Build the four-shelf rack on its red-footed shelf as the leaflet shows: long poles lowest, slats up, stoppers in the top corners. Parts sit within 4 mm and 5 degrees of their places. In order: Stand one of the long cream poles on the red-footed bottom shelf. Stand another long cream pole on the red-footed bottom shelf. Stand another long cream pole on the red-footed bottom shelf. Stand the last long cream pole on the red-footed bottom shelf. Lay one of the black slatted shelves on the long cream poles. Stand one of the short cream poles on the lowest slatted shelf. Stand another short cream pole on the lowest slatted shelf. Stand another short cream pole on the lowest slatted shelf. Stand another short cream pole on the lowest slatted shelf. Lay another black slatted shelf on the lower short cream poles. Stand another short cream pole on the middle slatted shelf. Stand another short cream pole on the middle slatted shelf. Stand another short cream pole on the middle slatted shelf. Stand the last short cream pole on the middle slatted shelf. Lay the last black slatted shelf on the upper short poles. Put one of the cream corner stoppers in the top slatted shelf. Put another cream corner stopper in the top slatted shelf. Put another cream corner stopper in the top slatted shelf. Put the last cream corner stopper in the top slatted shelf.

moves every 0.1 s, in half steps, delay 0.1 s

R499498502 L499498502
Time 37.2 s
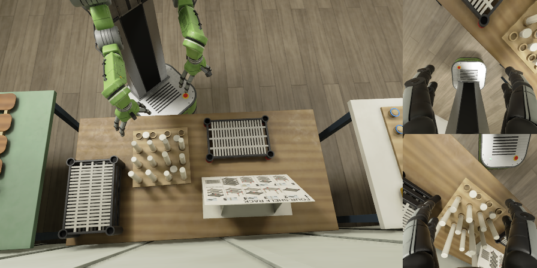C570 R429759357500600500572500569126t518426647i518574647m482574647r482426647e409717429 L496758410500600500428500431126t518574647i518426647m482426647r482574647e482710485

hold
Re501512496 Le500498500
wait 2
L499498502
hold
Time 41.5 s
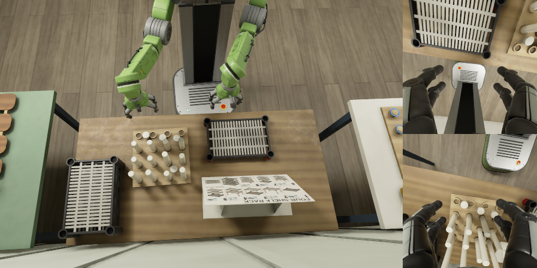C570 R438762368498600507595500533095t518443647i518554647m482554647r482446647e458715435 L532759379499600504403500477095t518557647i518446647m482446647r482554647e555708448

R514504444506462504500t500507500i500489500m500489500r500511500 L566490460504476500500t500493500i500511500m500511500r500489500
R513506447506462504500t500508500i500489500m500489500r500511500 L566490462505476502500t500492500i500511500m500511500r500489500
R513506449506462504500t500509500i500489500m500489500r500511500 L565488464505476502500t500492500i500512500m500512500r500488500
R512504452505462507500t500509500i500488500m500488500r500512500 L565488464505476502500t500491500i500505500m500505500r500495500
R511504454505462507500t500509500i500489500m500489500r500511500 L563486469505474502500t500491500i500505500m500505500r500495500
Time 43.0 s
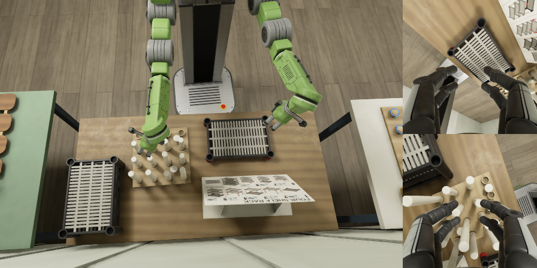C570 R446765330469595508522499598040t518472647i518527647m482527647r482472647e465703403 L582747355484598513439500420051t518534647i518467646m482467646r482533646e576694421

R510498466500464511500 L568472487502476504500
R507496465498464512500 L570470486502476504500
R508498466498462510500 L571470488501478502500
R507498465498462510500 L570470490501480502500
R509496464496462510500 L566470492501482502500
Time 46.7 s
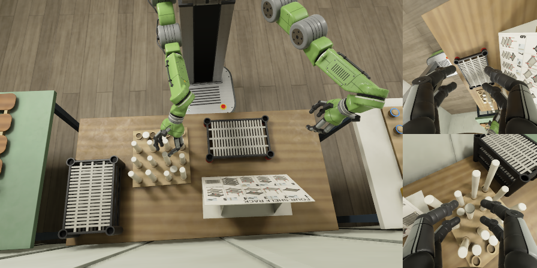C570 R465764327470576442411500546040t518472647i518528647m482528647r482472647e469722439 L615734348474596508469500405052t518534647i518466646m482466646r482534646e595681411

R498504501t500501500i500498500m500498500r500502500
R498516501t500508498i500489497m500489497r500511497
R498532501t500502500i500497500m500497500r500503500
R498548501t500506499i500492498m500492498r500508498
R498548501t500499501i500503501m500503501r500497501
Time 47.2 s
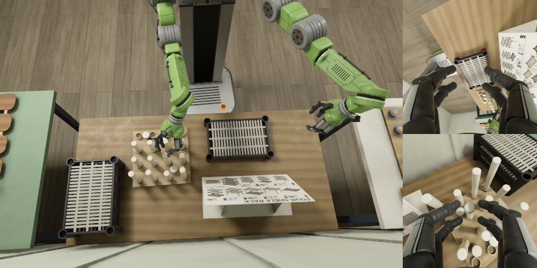C570 R465769327469576442411500547030t518476646i518522646m482522646r482478646e469723439 L615734348474596508469500405052t518534647i518466646m482466646r482534646e595681411

R499536503r500498501
R501522502
R501512502
R499504503t500505500i500495500m500495500r500505500
Ri500490500m500490500
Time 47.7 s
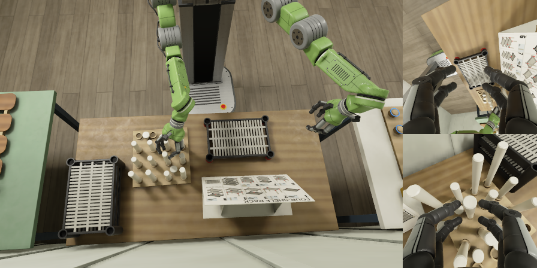C570 R466776327470576442411500546032t518476647i518524646m482524646r482476647e469725439 L615734348474596508469500405052t518534647i518466646m482466646r482534646e595681411

Rt500505500i500495500m500495500r500505500
Rt500505500i500495500m500495500r500505500
R498500501t500501500i500501500m500497500r500505500
Rt500512496i500482493m500483494r500516494
Rt500523489i500465482m500469483r500530483
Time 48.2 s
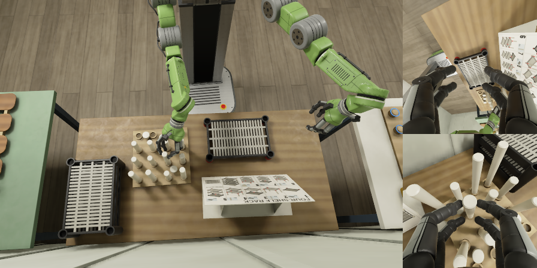C570 R465776327470576442411500546023t518481647i518519647m482515646r482484647e469725439 L615734348474596508469500405052t518534647i518466646m482466646r482534646e595681411

R499488503t500528485i500460476m500466478r500533478
R499466503t500525487i500464480m500478486r500522486
R500436500t500525488i500465481m500479488r500521488
R499410498t500524489i500466482r500520489
R507394491500498500500m500480489
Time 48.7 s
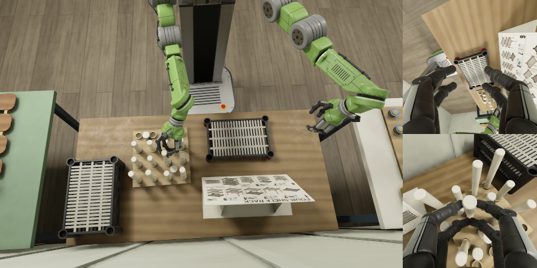C570 R466768327470576442411500546018t518483646i518517646m482504642r482494642e469722439 L615734348474596508469500405052t518534647i518466646m482466646r482534646e595681411

R517392484500496500500t500523490i500466483r500520490
R536404478500492500500i500467483m500481489r500519490
R558422478500488500500t500522490i500468484m500481490
R580444484501484502500m500482490r500518490
R596460490500480500500t500521491i500470486m500483491r500517491
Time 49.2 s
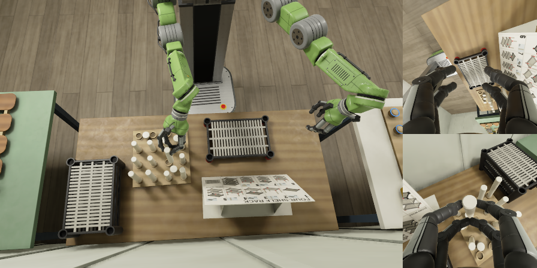C570 R475744322474575440408500540018t518483646i518517646m482505642r482494642e473715432 L615734348474596508469500405052t518534647i518466646m482466646r482534646e595681411

R606478499500476500500t500520491m500484491r500516492
R608490505500474500500i500471487m500484492
R608502509499472498500t500519492m500485492r500515492
R607508512499470498500i500472487
R606514514499470498500m500486492r500514493
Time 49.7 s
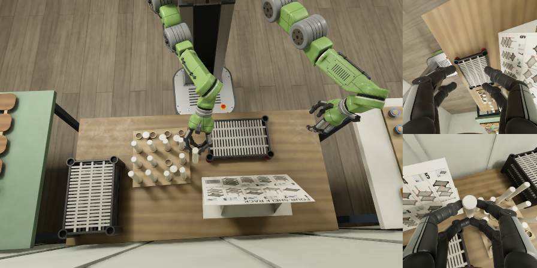C570 R501741321485575436402499521019t518483646i518517646m482505643r482494643e479713430 L615734348474596508469500405052t518534647i518466646m482466646r482534646e595681411

R605518517499468498500t500518492i500473488m500486493
R605520517501468497500r500513493
R605522519501468497500
R604524520499468498500
R602528522499468498500
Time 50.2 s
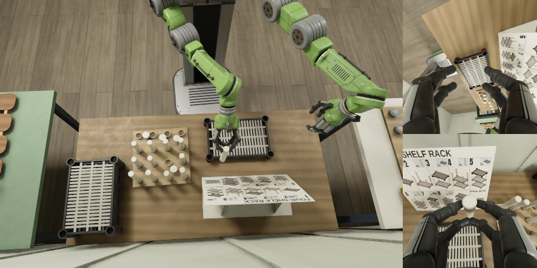C570 R529745325503576435400500494019t518482646i518517647m482505643r482494643e486713429 L615734348474596508469500405052t518534647i518466646m482466646r482534646e595681411

R600528521499470498500
R600530521499470498500
R601532523499472498500
R601532523499474498500
R600532526499476498500
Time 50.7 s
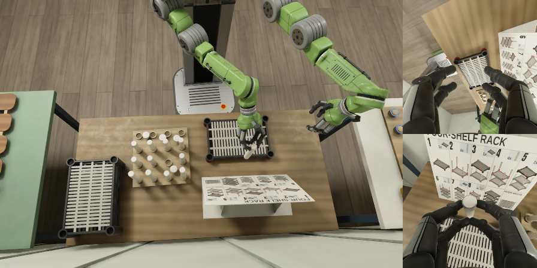C570 R560754330522576438406499466019t518482646i518517647m482505643r482494643e497712427 L615734348474596508469500405052t518534647i518466646m482466646r482534646e595681411

R600534526501478497500
R592536524501482497500
R581532523499486498500
R557528517499490498500
R531522511
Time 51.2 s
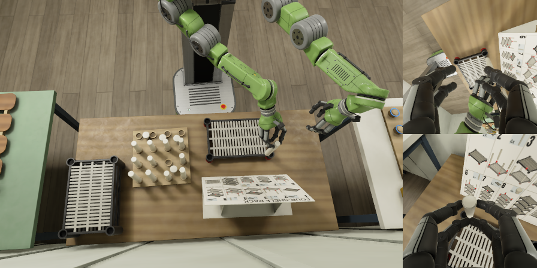C570 R583763335531576442412499453019t518482646i518517647m482505643r482494643e507709424 L615734348474596508469500405052t518534647i518466646m482466646r482534646e595681411

R509516505
hold
hold
R496498502
hold
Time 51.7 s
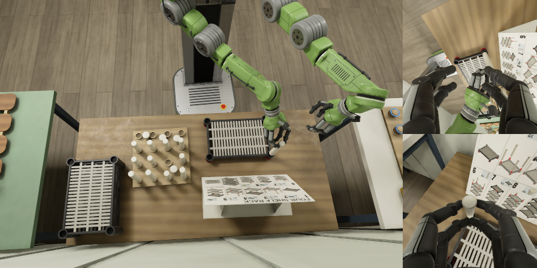C570 R587766337533576443413500451019t518482646i518517647m482505643r482494643e509708423 L615734348474596508469500405052t518534647i518466646m482466646r482534646e595681411

R496502502
R496506500
R495514498
R496520500
R497526503
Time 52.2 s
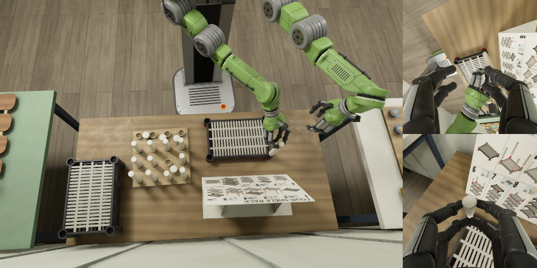C570 R587769336533576443413500450019t518482646i518517647m482505643r482494643e509709423 L615734348474596508469500405052t518534647i518466646m482466646r482534646e595681411

R498526505
R497518503
hold
hold
hold
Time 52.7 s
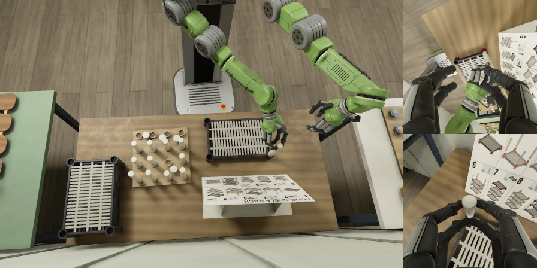C570 R587774336533575443413500451019t518483646i518517646m482505643r482494643e510709422 L615734348474596508469500405052t518534647i518466646m482466646r482534646e595681411

hold
Rt500509497i500486495m500493497r500507497
Rt499500500i500499500m500499500r500501500
Rt500499500i500501500m500501500r500499500
Rt500499500i500502500m500502500r500499500
Rt500499500i500502500r500498500
R499496503t500498500i500502500m500502500r500498500
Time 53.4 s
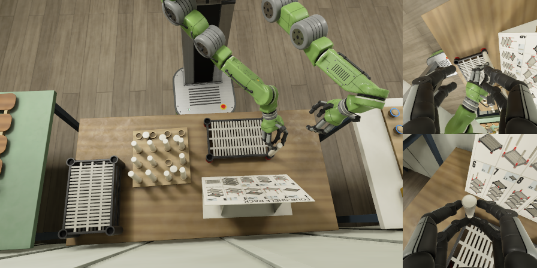C570 R587774336533576443413500451024t518480647i518520647m482507643r482492643e510709422 L615734348474596508469500405052t518534647i518466646m482466646r482534646e595681411

R499476503t500491500i500508500m500514502r500487502
R499456503t500487500i500513500m500522503r500480503
R496452502t500484500i500516500m500526503r500475503
R487460501501502502500t500490500i500511500
R464468496501508502500m500511501
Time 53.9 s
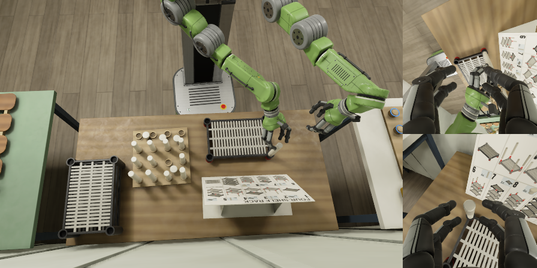C570 R587767337532576443413500451052t518465647i518533647m482529646r482471646e509709423 L615734348474596508469500405052t518534647i518466646m482466646r482534646e595681411

R437478494500514500500m500505500r500495500
R411484489500520500500
R396486485501526502500t500503500i500497500m500497500r500503500
R389488479503534501500t500505500i500495500m500495500r500505500
R389492479503538501500t500505500i500495500
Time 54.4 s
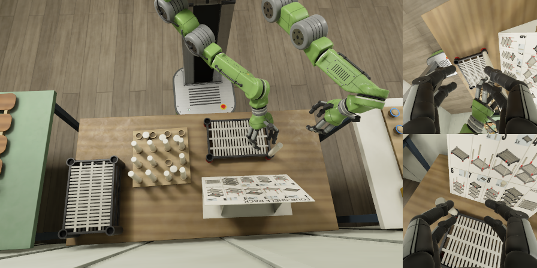C570 R564762333520576439405500469054t518465647i518534647m482534647r482466647e498714428 L615734348474596508469500405052t518534647i518466646m482466646r482534646e595681411

R390494476503538501500t500506500i500494500m500495500r500505500
R390496474501540502500t500502499i500498499m500498499r500502499
R391496472501540502500t500509498i500487497m500487497r500513497
R391498472501538502500t500502500i500498500m500498500r500502500
R390500470501534502500t500507499i500491499m500492499r500508499
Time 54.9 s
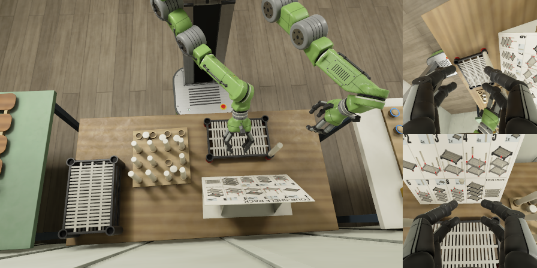C570 R539761327501577437400500498037t518473646i518526646m482526645r482475645e491716428 L615734348474596508469500405052t518534647i518466646m482466646r482534646e595681411

R390500470498530501500t500498500i500504501m500504501r500496501
R390500470496524502500t500498501m500503501r500497501
R389502468496516502500t500497501
R389504468
R391506467498504501500
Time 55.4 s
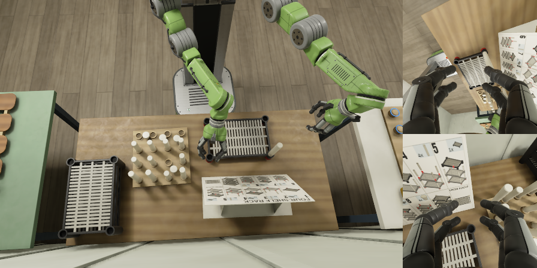C570 R507762318488577437402500519040t518472647i518528646m482528647r482473647e481718427 L615734348474596508469500405052t518534647i518466646m482466646r482534646e595681411

R393506467496502502500
R398508469
R419510477
R444510484
R473506492
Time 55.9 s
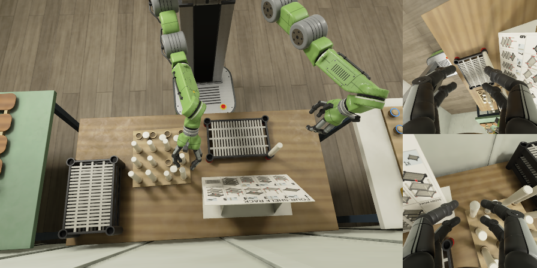C570 R486764311487576436402500520040t518472647i518528646m482528647r482472647e475719426 L615734348474596508469500405052t518534647i518466646m482466646r482534646e595681411

R491500499
hold
R499498503
hold
hold
R498510501t500501500i500499500m500499500r500501500
